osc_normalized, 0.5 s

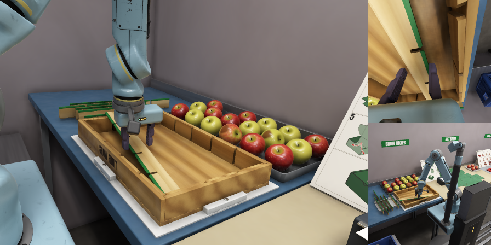R 376 198 44, 5 10 -99, -99 12 -4, 48. Base. Camera 106 -357 299, 58 75 -30, 80 -59 8

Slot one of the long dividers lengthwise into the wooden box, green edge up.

[0.000, 0.000, 0.000, 0.000, 0.000, 0.000, 0.11, 0.000, 0.000, 0.000]
